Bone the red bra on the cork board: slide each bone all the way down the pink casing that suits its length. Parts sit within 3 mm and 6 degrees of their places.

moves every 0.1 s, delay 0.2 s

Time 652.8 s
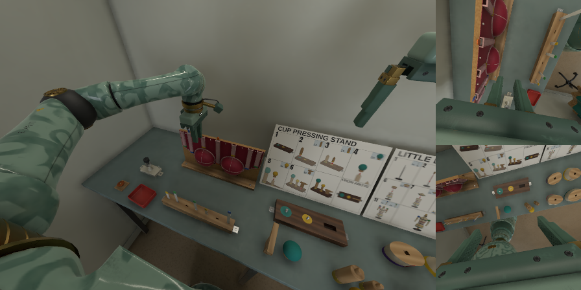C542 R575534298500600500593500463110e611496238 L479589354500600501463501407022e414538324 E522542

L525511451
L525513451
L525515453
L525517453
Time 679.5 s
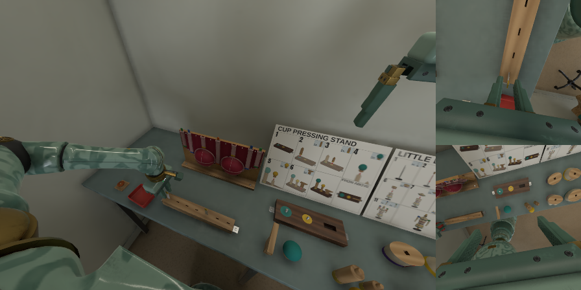C542 R575534298500600500593500463110e611496238 L442639329500600501462501407022e383554300 E522542

hold
hold
L500494500
L500485500
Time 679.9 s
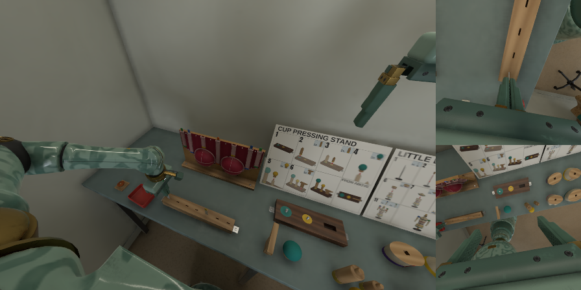C542 R575534298500600500593500463110e611496238 L442639329500600501463501407001e383554300 E522542

L500474500
L500465499
L502458502
L507452507
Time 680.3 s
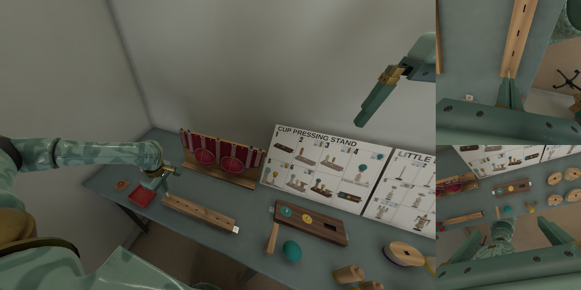C542 R575534298500600500593500463110e611496238 L442628329500600501463501407001e381550299 E522542

L512451513
L517453518
L521457522e519490522
L524460525
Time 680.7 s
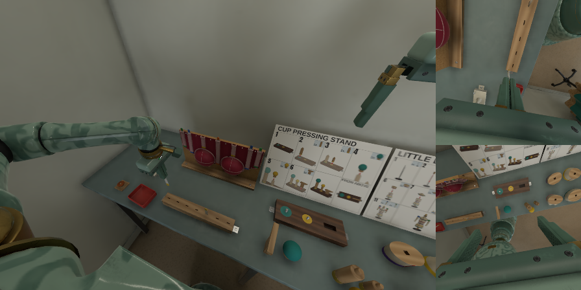C542 R575534298500600500593500463110e611496238 L447608334500600501463501407001e383545302 E522542

L526462529
L527466531
L528470534
L529474536
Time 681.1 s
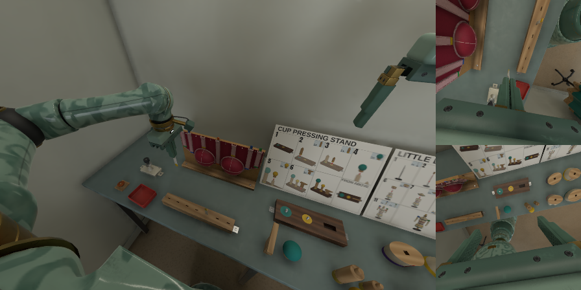C542 R575534298500600500593500463110e611496238 L458592347500600501463501407001e394541313 E522542

L530479538
L530484540
L526490539
L521497535
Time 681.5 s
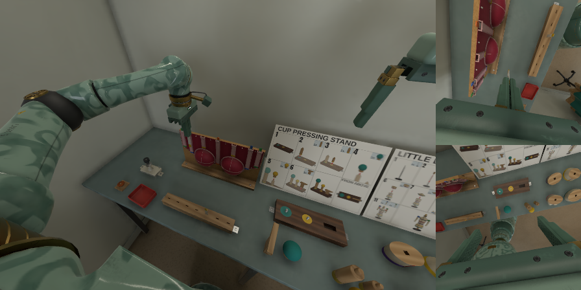C542 R575534298500600500593500463110e611496238 L470582364501600500463500407001e412537323 E522542

L515502528
L510504520
L505504512
hold
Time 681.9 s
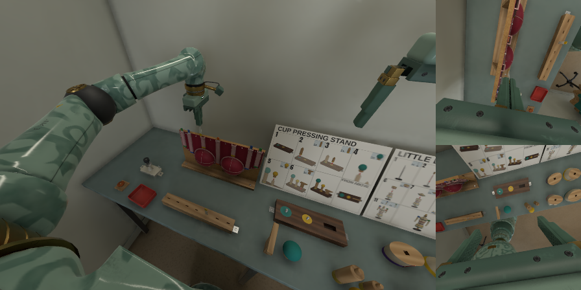C542 R575534298500600500593500463110e611496238 L478582377501600499463500407001e426537327 E522542

hold
hold
hold
L500500500
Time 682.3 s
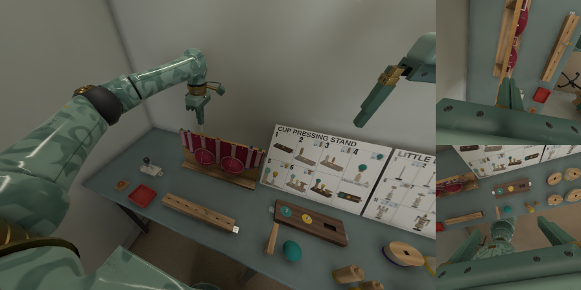C542 R575534298500600500593500463110e611496238 L478583377501600500463500407001e427538328 E522542

L500502500
L500504501
L500505501
L500505500
L499505499
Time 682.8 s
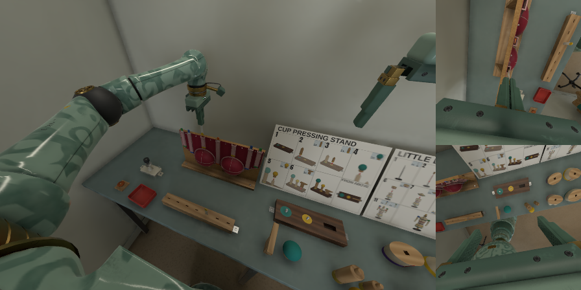C542 R575534298500600500593500463110e611496238 L478584378501600500463500407001e428539328 E522542

L499505499
L500504500
hold
hold
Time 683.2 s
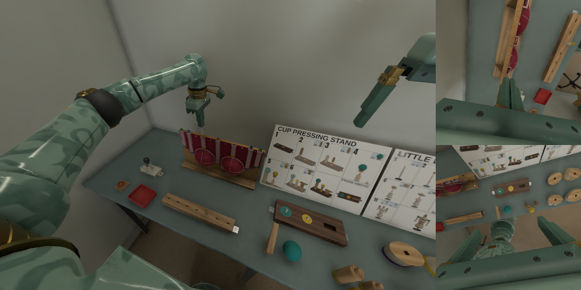C542 R575534298500600500593500463110e611496238 L478587378501600500463500407001e427540328 E522542

hold
L500513499
L500526500
L501528500
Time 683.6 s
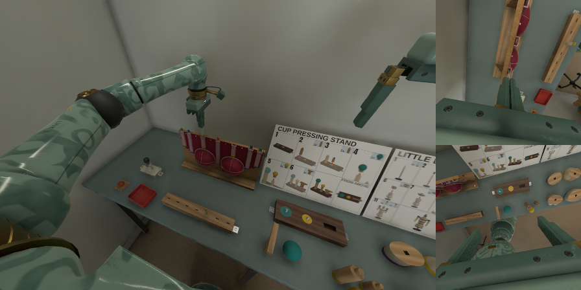C542 R575534298500600500593500463110e611496238 L478589378501600500463501407001e427541328 E522542

L501524500
L500517500
L500510500
hold
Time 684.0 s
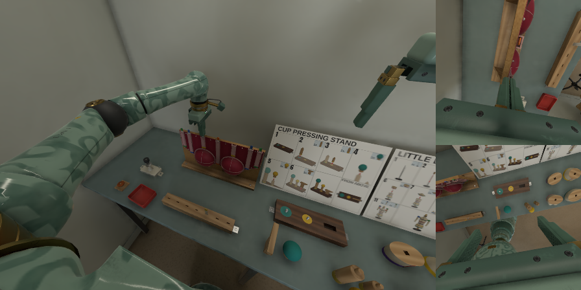C542 R575534298500600500593500463110e611496238 L478600378501600500463500407001e428547327 E522542

L500502500
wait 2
L500501500500501500521
L500499500
L500496500
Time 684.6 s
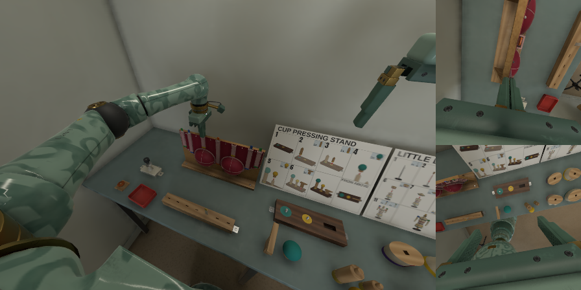C542 R575534298500600500593500463110e611496238 L478601378500600500463500407001e428547327 E522542

L500491499
L499484495
L500479488
L502483475
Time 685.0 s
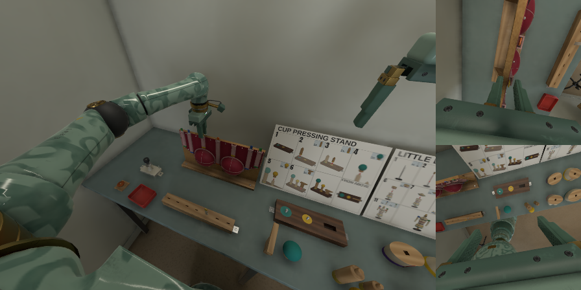C542 R575534298500600500593500463110e611496238 L478598378500600500462500407022e427546327 E522542

L503493462
L503503453
L504510450
L505515451
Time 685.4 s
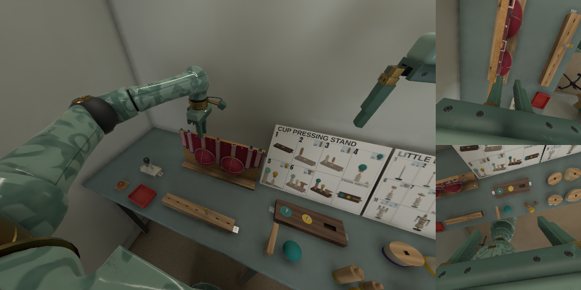C542 R575534298500600500593500463110e611496238 L479593366501600501462501407022e419543325 E522542

L504519452
L504522452
L504524453
L504526455
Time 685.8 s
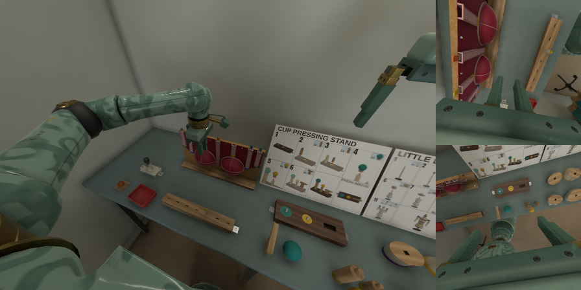C542 R575534298500600500593500463110e611496238 L482600345501600502462502407022e413546323 E522542

L504529457
L504531460499500500500
L503534462
L503538467
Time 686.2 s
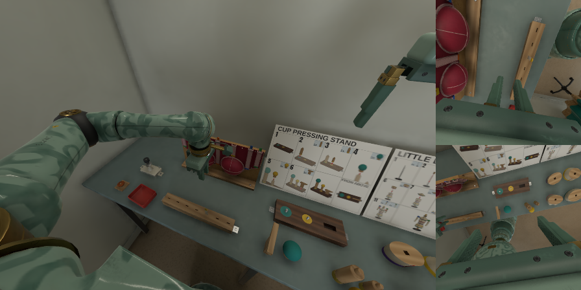C542 R575534298500600500593500463110e611496238 L484612326500600501462501407022e413553322 E522542

L503541474
L502539484
L501534493
L500525497
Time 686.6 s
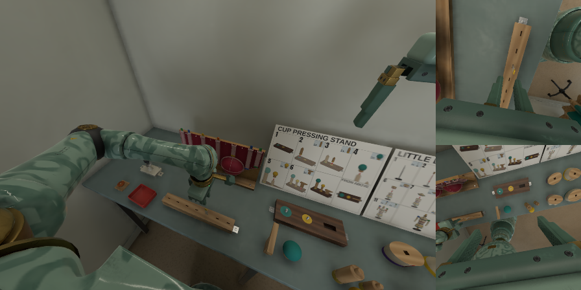C542 R575534298500600500593500463110e611496238 L485629313500600501462501407022e415564320 E522542

L500516499
L500507500
L499502500
hold
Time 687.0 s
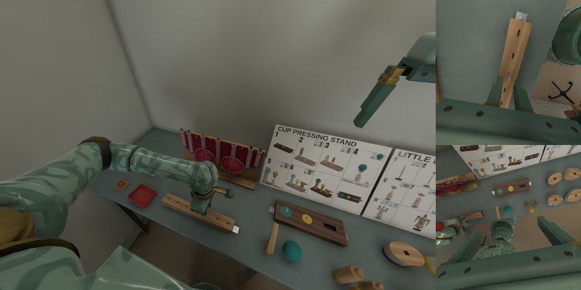C542 R575534298500600500593500463110e611496238 L485639312500600501462501407022e416569318 E522542

hold
L500499500500500500478
hold
hold
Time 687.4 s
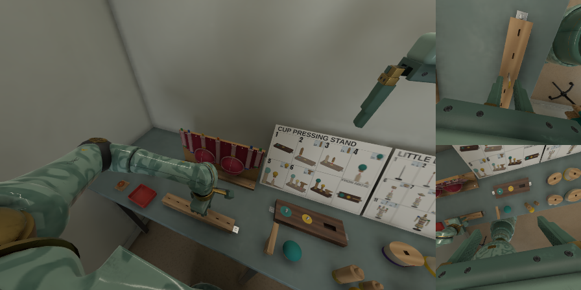C542 R575534298500600500593500463110e611496238 L485639312500600501462501407021e416569318 E522542

hold
L500498500
L500490499
L500479499
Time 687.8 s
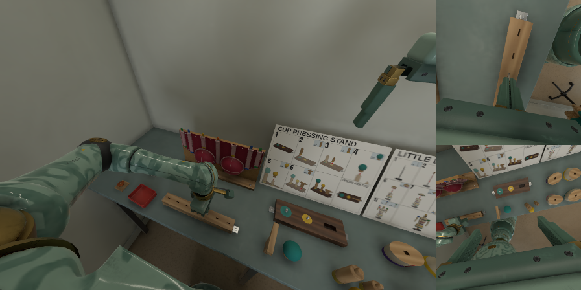C542 R575534298500600500593500463110e611496238 L485639312500600501462501407001e416569318 E522542

L500469500
L500462501
L502456504
L506452510
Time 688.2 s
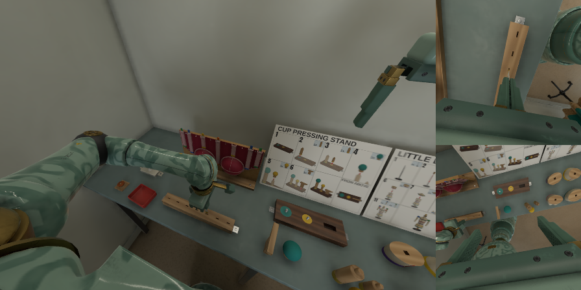C542 R575534298500600500593500463110e611496238 L485626312501600501462501407001e415562320 E522542

L510453516
L514455521
L516458526
L518460530
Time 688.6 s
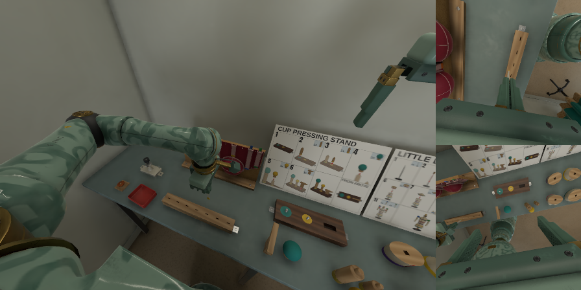C542 R575534298500600500593500463110e611496238 L489606319501600501462501407001e418549325 E522542

L520464533
L521468535
L522472537
L523476540
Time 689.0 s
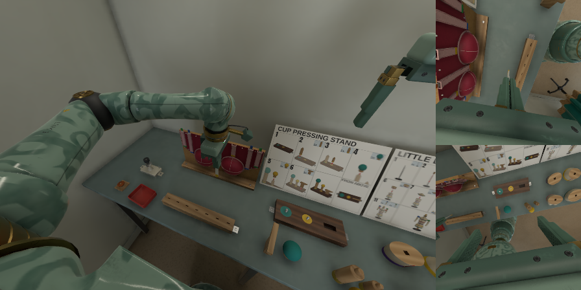C542 R575534298500600500593500463110e611496238 L498590333501600500462500407001e427539327 E522542

L523482543
L523487544
L520494539502499500500
L516500533
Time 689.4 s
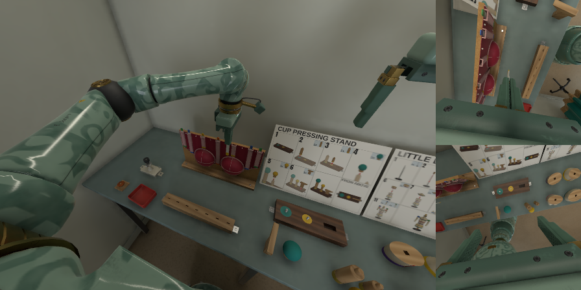C542 R575534298500600500593500463110e611496238 L508582352500600499462499407001e441535329 E522542

L511504524
L506505516
L502503508
hold
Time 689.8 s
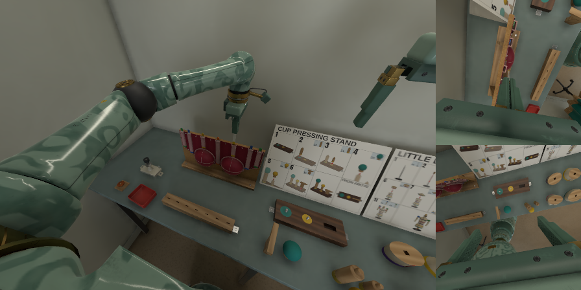C542 R575534298500600500593500463110e611496238 L513583363500600500463500407001e451536328 E522542

hold
hold
hold
L501502500
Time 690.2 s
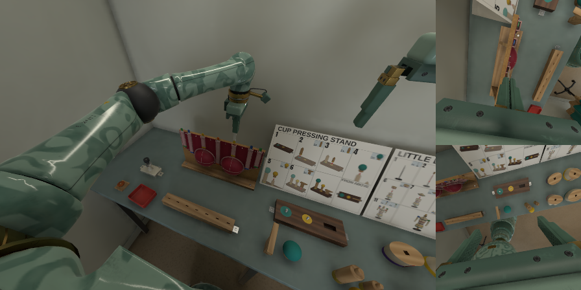C542 R575534298500600500593500463110e611496238 L513583364500600501463501407001e451536328 E522542

L501504501
L500505501
L500506500
L500506499
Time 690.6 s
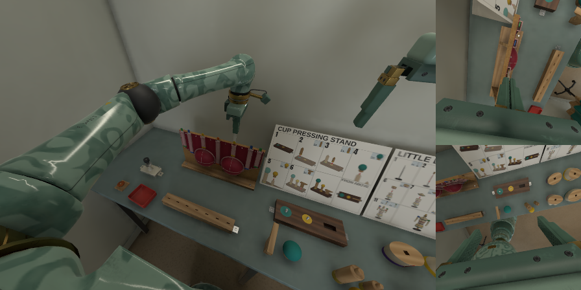C542 R575534298500600500593500463110e611496238 L513584364500600501463501407001e452537328 E522542

L500505499
L500503500
hold
hold
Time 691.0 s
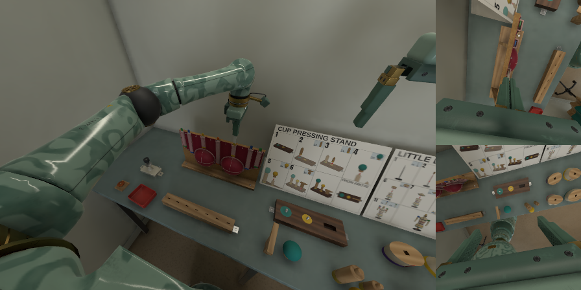C542 R575534298500600500593500463110e611496238 L513587364500600501463501407001e452538328 E522542

L499502499
L500513500
L500524500
L500527500
L500524500
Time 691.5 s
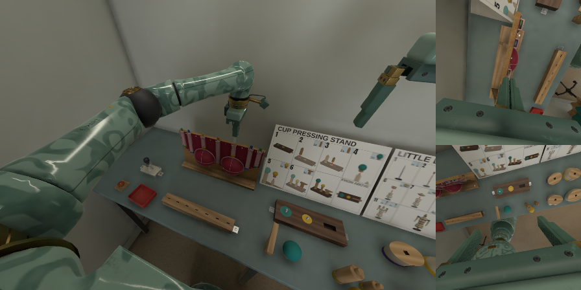C542 R575534298500600500593500463110e611496238 L513593364500600501463501407001e452542328 E522542

L501517500
L500510500
L500504500
hold
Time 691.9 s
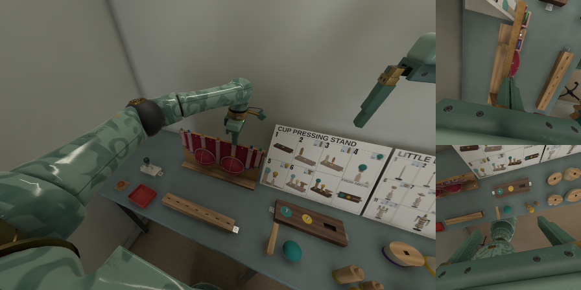C542 R575534298500600500593500463110e611496238 L513600364500600500463500407001e452546328 E522542

hold
L500502500500500500532
L500500500
L500497500
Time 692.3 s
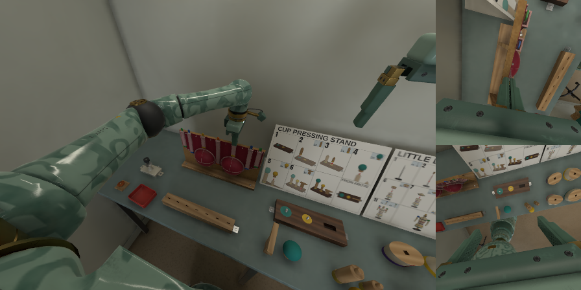C542 R575534298500600500593500463110e611496238 L513600365500600501463501407010e452546328 E522542

L500491499
L499483497
L497475494
L494467486
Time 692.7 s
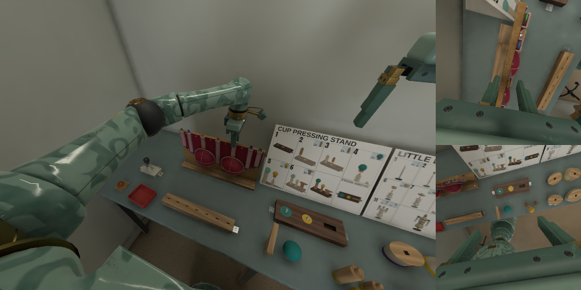C542 R575534298500600500593500463110e611496238 L513597364500600501463501407033e451544328 E522542

L490464477
L488471472
L488481472
L490489477
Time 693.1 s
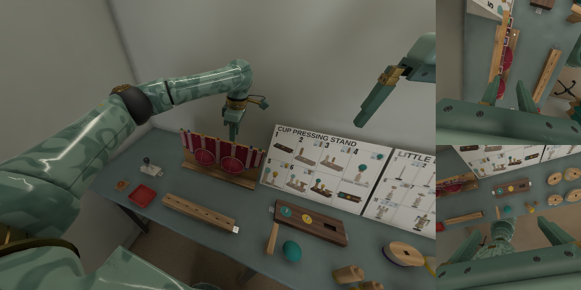C542 R575534298500600500593500463110e611496238 L510583356501600502463502407033e444536329 E522542

L493494483
L496498490
hold
hold
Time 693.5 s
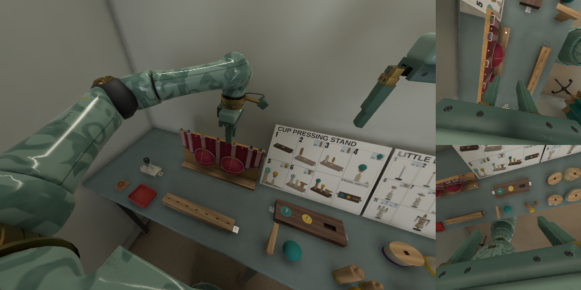C542 R575534298500600500593500463110e611496238 L507580348501600502463502407033e439533329 E522542

L499500500499500500500
hold
hold
hold
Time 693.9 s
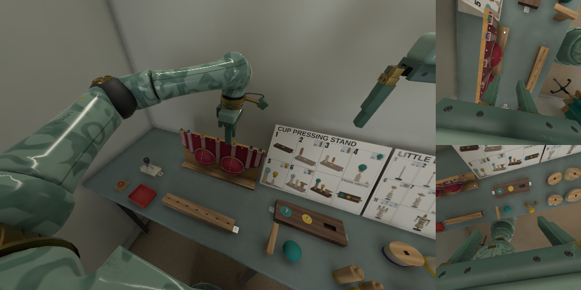C542 R575534298500600500593500463110e611496238 L507580348500600500463501407033e438533329 E522542

hold
hold
hold
hold
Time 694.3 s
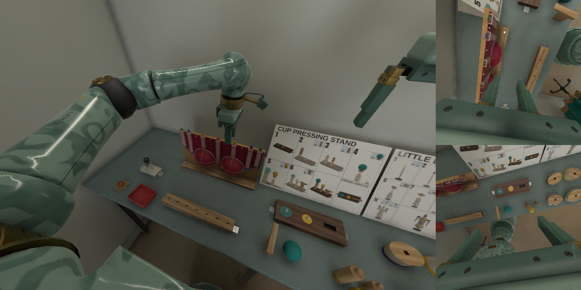C542 R575534298500600500593500463110e611496238 L507580348500600500463501407033e438533329 E522542

hold
hold
hold
hold
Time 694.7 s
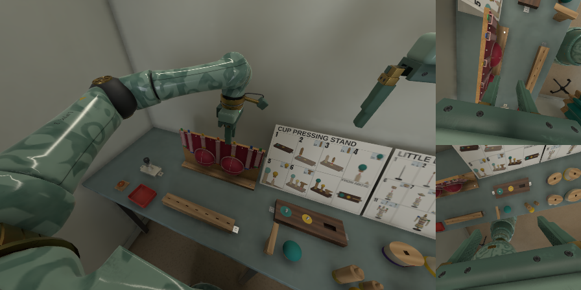C542 R575534298500600500593500463110e611496238 L507580348500600500463501407033e438533329 E522542

done
